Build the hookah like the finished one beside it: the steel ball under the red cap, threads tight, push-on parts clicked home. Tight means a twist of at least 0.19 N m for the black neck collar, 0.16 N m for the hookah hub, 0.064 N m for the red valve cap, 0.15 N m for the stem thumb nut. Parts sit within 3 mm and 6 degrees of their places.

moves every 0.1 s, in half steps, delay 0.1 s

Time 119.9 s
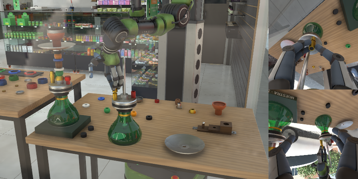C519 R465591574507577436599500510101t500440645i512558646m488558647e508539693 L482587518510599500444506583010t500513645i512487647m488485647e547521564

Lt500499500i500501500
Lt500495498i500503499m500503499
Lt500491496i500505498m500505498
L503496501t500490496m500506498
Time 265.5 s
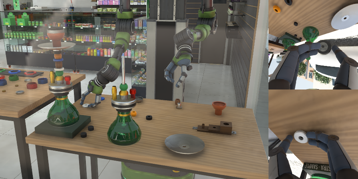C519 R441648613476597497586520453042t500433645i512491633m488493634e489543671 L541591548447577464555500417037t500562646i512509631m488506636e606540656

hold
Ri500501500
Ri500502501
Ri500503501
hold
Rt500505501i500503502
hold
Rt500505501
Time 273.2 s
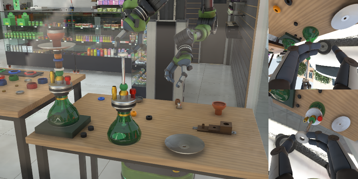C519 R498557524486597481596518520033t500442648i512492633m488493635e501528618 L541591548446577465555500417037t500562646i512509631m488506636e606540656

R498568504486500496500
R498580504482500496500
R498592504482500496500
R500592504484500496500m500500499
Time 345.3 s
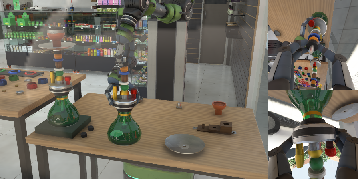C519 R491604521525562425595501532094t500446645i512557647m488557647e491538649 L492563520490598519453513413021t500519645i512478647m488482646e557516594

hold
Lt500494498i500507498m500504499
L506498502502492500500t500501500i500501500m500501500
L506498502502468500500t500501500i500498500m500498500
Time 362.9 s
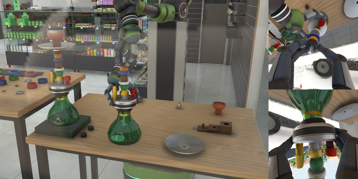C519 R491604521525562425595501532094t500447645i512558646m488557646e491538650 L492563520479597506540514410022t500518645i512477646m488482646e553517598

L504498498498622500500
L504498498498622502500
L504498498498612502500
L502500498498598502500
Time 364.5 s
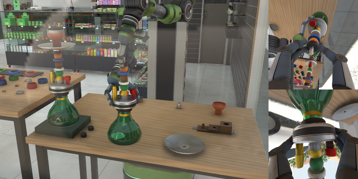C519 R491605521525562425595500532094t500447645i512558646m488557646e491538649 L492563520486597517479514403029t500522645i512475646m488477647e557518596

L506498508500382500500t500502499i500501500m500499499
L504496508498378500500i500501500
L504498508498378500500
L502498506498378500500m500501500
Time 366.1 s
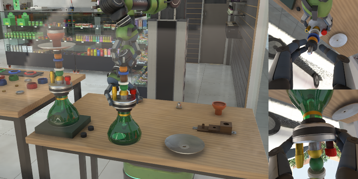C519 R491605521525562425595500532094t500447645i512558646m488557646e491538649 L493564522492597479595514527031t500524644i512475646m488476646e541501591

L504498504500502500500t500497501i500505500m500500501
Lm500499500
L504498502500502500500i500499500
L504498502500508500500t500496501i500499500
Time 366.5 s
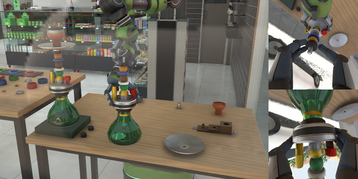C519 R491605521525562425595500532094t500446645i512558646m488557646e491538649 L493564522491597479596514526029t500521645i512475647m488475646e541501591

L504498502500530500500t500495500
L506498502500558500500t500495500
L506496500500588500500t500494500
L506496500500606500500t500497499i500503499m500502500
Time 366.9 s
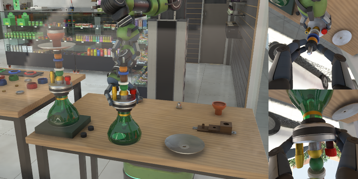C519 R491605521525562425595500532094t500446645i512558646m488557646e491538649 L493564521486598483599514499026t500518646i512475647m488475646e544506594

L504496498498616500500t500493497i500507498m500506499
Ri500470499 L504498498498620500500t500488494i500510497m500511497
L504498498498622500500t500487494
L502498500498622500500t500487495i500509498m500510497
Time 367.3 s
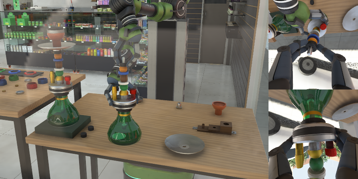C519 R491605521525562425595500532094t500447645i512558646m488557646e491538649 L493564521478597498569514429022t500517645i512478646m488476646e551515598

L502496502498622500500i500508498
L502496502498622500500
L500498502500622500500
L500498500500620502500
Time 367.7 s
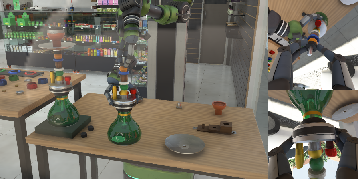C519 R491604521525562425595500532094t500447645i512558646m488557646e491538650 L493564521482598513506514401022t500517645i512479646m488476646e556519598

L500498500500612502500
L500498502500598502500
L500498504500566502500
hold
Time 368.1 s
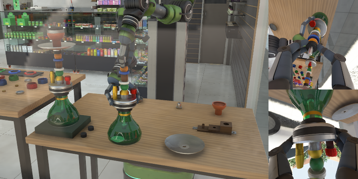C519 R491604521525562425595501532094t500447645i512558646m488557646e491538650 L492564520490598519459513410022t500517645i512479646m488477646e557517595

L504498506
L506498506502504500500
hold
hold
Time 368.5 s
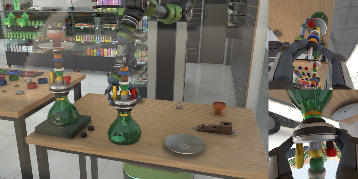C519 R491604521525562425595501532094t500447645i512558646m488557646e491538650 L492564520491598519453513413022t500517645i512479646m488477646e557517594

hold
L504498506502498500500t500493498i500503499m500505499
L504498506502492500500t500499500i500501500m500501500
L506498508502468500500t500501500i500498500m500498500
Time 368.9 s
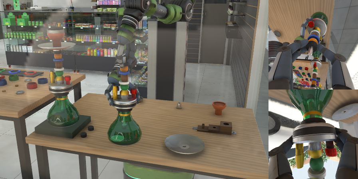C519 R491604521525562425595501532094t500447645i512558646m488557646e491538650 L492563520490598519454513412023t500518646i512479646m488477646e557517595

L508498508502440500500t500502499i500497500m500497500
L506500510502410500500t500503499i500495500m500495500
L506500510502392500500i500498500m500498500
L504500508502382500500m500501500
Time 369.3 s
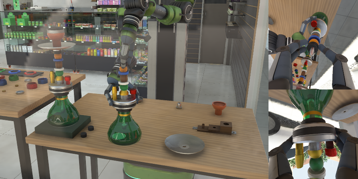C519 R491605521525562426595500532094t500447645i512558646m488557646e491538649 L493564521483597514496514401032t500523645i512475646m488473646e557519598

L504498506500380500500i500501500m500503500
L502496506500378500500
L502496506500378498500t500503500i500500501m500501500
L502498506500378498500
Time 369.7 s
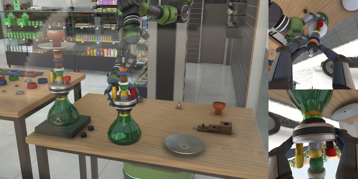C519 R491605521525562425595500532094t500447645i512558646m488557646e491538649 L493564521477597498568515428031t500524645i512476646m488475646e553517599

L500496504500378498500i500499500
L500498504500378500500
L500496504500380500500t500501500
L502498504500388498500
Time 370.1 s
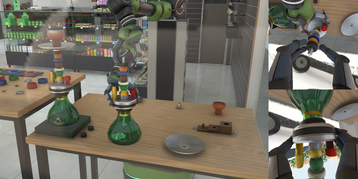C519 R491605521525562425595500532094t500447645i512558646m488557646e491538649 L493564521482597485597515482034t500526645i512475646m488475646e546509595

L504496504500402498500
L504496504500434498500
L504496504
hold
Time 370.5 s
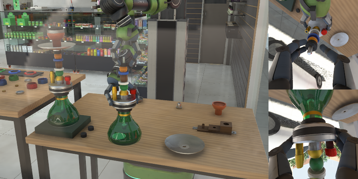C519 R491605521525562425595500532094t500447645i512558646m488557646e491538649 L493564522492598479596514526034t500526645i512475646m488475646e541501591

hold
hold
Lt500496500i500503500m500504500
Li500504500
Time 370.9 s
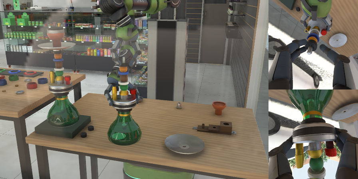C519 R491605521525562425595500532094t500447645i512558646m488557646e491538649 L493564522492598480595514527032t500525645i512475646m488476646e541501591

L502498504500502500500t500496500m500501500
L504498504500508500500t500496500i500499500m500499500
L504498502500530500500t500496500i500498500
L506498502500558502500t500496500
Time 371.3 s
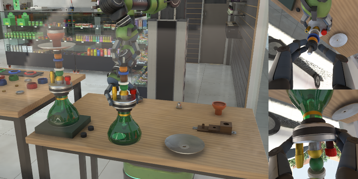C519 R491605521525562425595500532094t500447645i512558646m488557646e491538649 L493564522491598480597514521028t500521645i512475647m488475647e542502591

L506498500500588502500t500496500
L506498500498606500500t500501500
L506498498498616500500t500492497i500507498m500508498
L506498500498620500500t500484493i500514496m500515496
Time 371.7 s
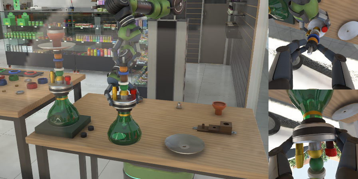C519 R491605521525562425595500532094t500446645i512558646m488557646e491538649 L493564521480597490590515458024t500518645i512477646m488476646e547511596

L506498498498622500500t500481492i500515496m500516495
L504496500498622500500t500484493i500510497
L502496500498622500500t500481491i500512496m500517494
L502496500498622500500t500478489i500514495m500520493
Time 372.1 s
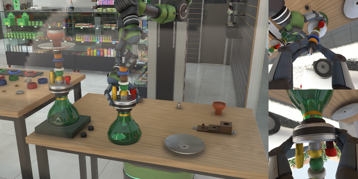C519 R491604521525562425595500532094t500447645i512558646m488557646e491538650 L493564521479597506540514410021t500516644i512480645m488477646e554518599

L500496500498622500500t500475487i500517494m500523492
L500498500498620502500t500472485i500520492m500525490
L500498502500612502500t500470482i500522491m500528488
L500498502500598502500
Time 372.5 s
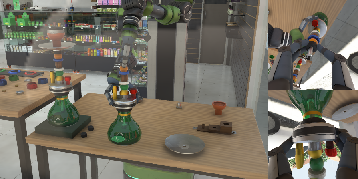C519 R491604521525562425595501532094t500447645i512558646m488557646e491538650 L493564520487598517474514404019t500516644i512481645m488477646e557518597

L500496504500566502500i500521491
hold
hold
L504496506502504500500
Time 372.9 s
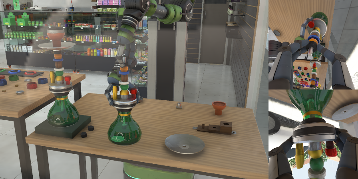C519 R491604521525562425595501532094t500447645i512558646m488557646e491538650 L492564520490598519454513412019t500516644i512481645m488477646e557517595

hold
hold
hold
L504496506502498500500t500484493i500511496m500515495
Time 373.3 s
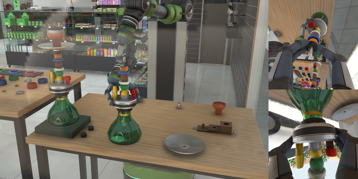C519 R491604521525562425595501532094t500447645i512558646m488557646e491538650 L492564520491598519453513413019t500516644i512481645m488477646e557517594

L504496506502492500500t500499500i500501500m500501500
L506498506502468500500t500501500i500499500m500499500
L506498508502440500500t500502500i500497500m500497500
L506498510502412500500t500501499i500496500m500496500
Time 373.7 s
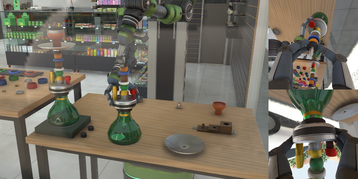C519 R491605521525562425595500532094t500447645i512558646m488557646e491538649 L493564520487598518472513405026t500521645i512480645m488476646e557518596

L506498510502392500500i500498500m500497500
L504498508500382500500i500499500m500501500
L504498506500378500500
L502498506500378500500t500498499m500502500
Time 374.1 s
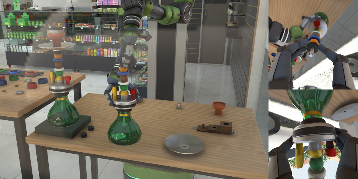C519 R491605521525562425595500532094t500447645i512558646m488557646e491538649 L493564521478597506538514409028t500521644i512478645m488475646e555519599

L502498506500378500500t500498499
L502498506500378498500
L500496504500378498500
L500496506500378498500
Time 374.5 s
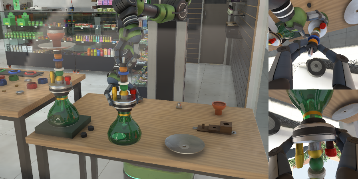C519 R491605521525562425595500532094t500447645i512558646m488557646e491538649 L493564521479597491589515457027t500520643i512478645m488475647e550514598

L500496506500380498500t500500501
L502496504500388498500
L502496504500402498500
L504496504500434500500
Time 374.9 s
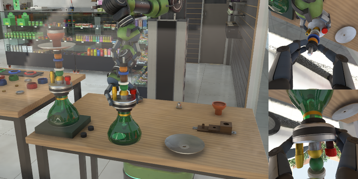C519 R491605521525562425595500532094t500447645i512558646m488557646e491538649 L493564522489598481598514512027t500520644i512478645m488475647e543504592

L504496504500466500500
L506498502
hold
hold
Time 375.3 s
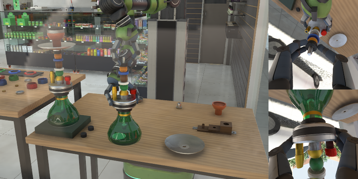C519 R491605521525562425595500532094t500447645i512558646m488557646e491538649 L493564522492598480595513527027t500520644i512477645m488475647e541501591

hold
Lt500498501i500498501m500501500
Lm500501500
L504498500498504502500t500497501i500498501m500501500
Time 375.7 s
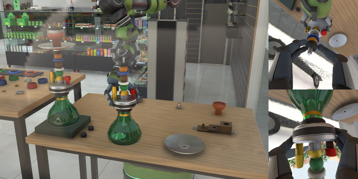C519 R491605521525562425595500532094t500447645i512558646m488557646e491538649 L493564522492598480595513527027t500519645i512475646m488475647e541501591

L504498502500508502500t500496501m500501500
L504498502500532500500t500496500m500500499
L504498500500562500500t500495498i500505499m500505499
L504498500498594500500t500482491i500516495m500516495
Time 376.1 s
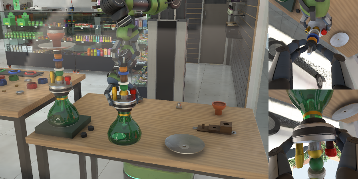C519 R491605521525562426595500532094t500447645i512558646m488557646e491538649 L493564521487598482599514505024t500516645i512475646m488476646e543504592

L504498500498614500500t500471483i500526491m500526491
L504498500498626500500t500468480i500527489m500528489
L504496500498630500500i500527489
L504496500498630500500t500469481m500528489
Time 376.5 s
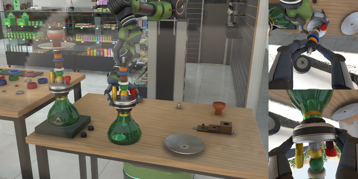C519 R491604521525562425595500532094t500447645i512558646m488557646e491538650 L493564521478597495577514438020t500514644i512477646m488477646e550514598

L502496500498626500500
L502496500498606500500
L502496502498584500500
L502496502498566500500
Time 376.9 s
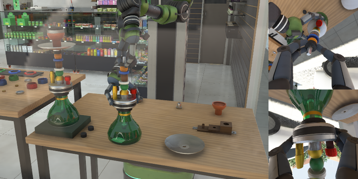C519 R491604521525562425595501532094t500447645i512558646m488557646e491538650 L493564521479598507534514407019t500514644i512478646m488477646e555518599

L502498502500558502500
L502498504500554502500
L502498504500552502500
L502498504500552500500
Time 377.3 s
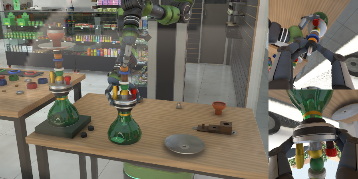C519 R491604521525562425595501532094t500447645i512558646m488558646e491538650 L493564520483598513498513401019t500514644i512478646m488478646e556519598

L502498504500552500500
L502498504500552500500
L502498504500552500500
L504498504502548500500
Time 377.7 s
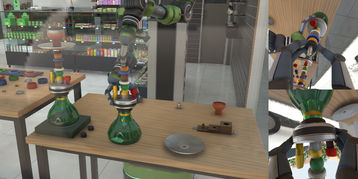C519 R491604521525562425595501532094t500447645i512558646m488558646e491538650 L492564520488598518468513406019t500515644i512478646m488478646e557518596

L504498504502542502500
L504498504502528502500
hold
L504498504500506500500
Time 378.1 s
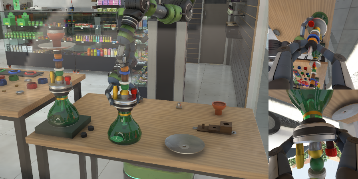C519 R491604521525562425595501532094t500447645i512558646m488558646e491538650 L492564520490598520454513412019t500515644i512478646m488478646e557517595

hold
hold
hold
L506498506502498500500t500483493i500513496m500514496
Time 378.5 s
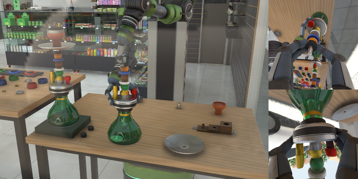C519 R491604521525562425595501532094t500447645i512558646m488558646e492538650 L492564520491598519453513412020t500515644i512478646m488478646e557517595

L506498506502494500500t500499500i500501500m500501500
L506498508502472500500t500501500i500499500m500499500
L508498510502444500500t500502499i500497500m500497500
L508498512502416500500t500502499i500495500m500496500
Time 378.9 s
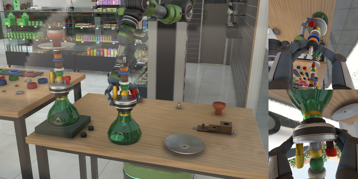C519 R491604521525562425595501532094t500447645i512558646m488558646e491538649 L492564521488598518466513407026t500520645i512477646m488477646e557518596

L506498512502400500500t500500499i500497500
L504498510500398500500t500498499i500501500m500499500
L504498508500408500500t500496499i500502500m500501500
L502498506500436500500
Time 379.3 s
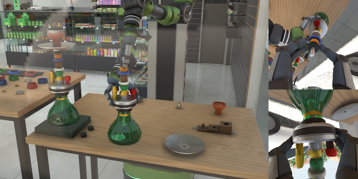C519 R491605521525562425595500532094t500447645i512558646m488557646e491538649 L493564521479597508525514404030t500523645i512476646m488475646e556519599

Lt500495499
Lt500495498
Lt500495498
Lt500495498
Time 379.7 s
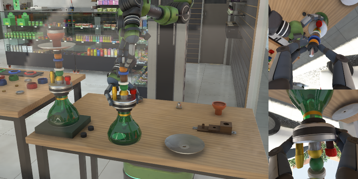C519 R491605521525562426595500532094t500447645i512558646m488557646e491538649 L493564521479597507534514407028t500521644i512476646m488475646e555519600

hold
Lt500502501i500503501m500505500
Lt500503501
L500498506500502500500i500504500
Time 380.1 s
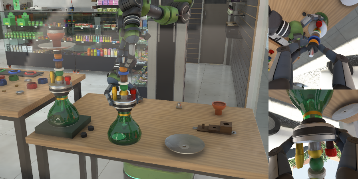C519 R491605521525562425595500532094t500447645i512558646m488557646e491538649 L493564522479597507534514407028t500524645i512478647m488478647e555519600

Li500505500m500501500
L502498504500508500500i500505500m500499500
L502498502500518500500i500505500
L502498500500530500500i500505500
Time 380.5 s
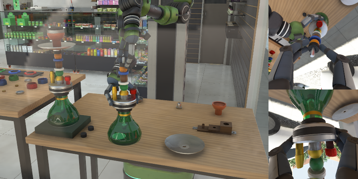C519 R491605521525562425595500532094t500447645i512558646m488557646e491538649 L493564522479598508530514406026t500524645i512483647m488478647e555519600

L500498500500540500500t500501500i500505500
L500498500500548502500i500505500
L500498502498550502500i500505500
L502498502498552502500i500501500m500501500
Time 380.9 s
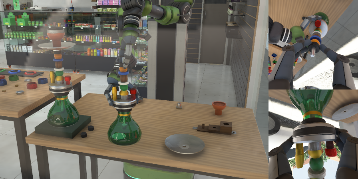C519 R491605521525562425595500532094t500447645i512558646m488557646e491538649 L493564522482597513505514401026t500526645i512487647m488478647e557519599

L500498502498552500500t500489497i500508497m500509498
L500498500500552500500t500480493i500513493m500515495
L498498502500550500500t500478492i500515493m500515495
L498496504500548502500t500477490i500517491m500514494
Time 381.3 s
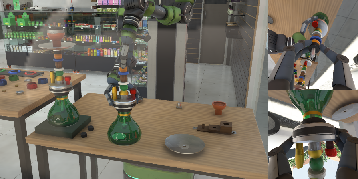C519 R491605521525562426595500532094t500447645i512558646m488557646e491538649 L493564521487598517475514404019t500523644i512490646m488483646e557519597

L498496506500546502500t500474489i500518492m500518493
L498496506500536502500t500472487i500520490m500520491
L498496504t500469484i500521489m500523489
Lt500468484i500522489m500524489
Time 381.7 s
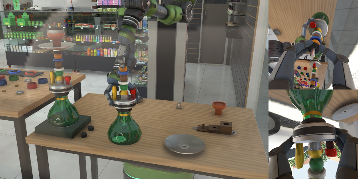C519 R491604521525562425595500532094t500447645i512558646m488557646e491538650 L493564521490598520454513412017t500522644i512492645m488482646e558518595

Li500521489
Lm500525488
hold
Lt500476489i500516492m500519492
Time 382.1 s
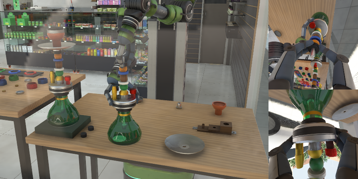C519 R491604521525562426595500532094t500447645i512558646m488557646e491538650 L493564521490598520454513412017t500521644i512492645m488482646e558517595

Lt500491497i500505498m500507498
L500496506500494500500t500501500i500499500m500499500
L500496506500472500500t500502500i500498500m500498500
L500496508502444500500t500502500i500497500m500497500
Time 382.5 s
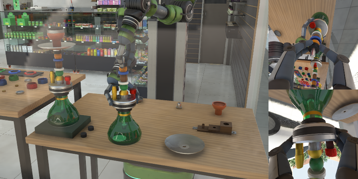C519 R491605521525562426595500532094t500447645i512558646m488557646e491538649 L493564521489598519461513409022t500525644i512491645m488481646e558518596

L500496508502416500500t500502500i500496500m500496500
L502496508500400500500t500502500m500497500
L502498508500398500500i500497500
L504498504498408500500
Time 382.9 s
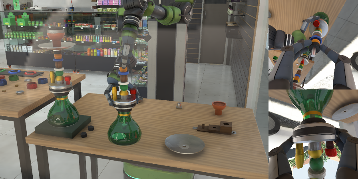C519 R491605521525562425595500532094t500447645i512558646m488557646e491538649 L493564522481597513507514401028t500527644i512487645m488478646e557520599

L502498502498438500500
Li500501500
L502496502500488500500i500494501m500499500
Lt500497500
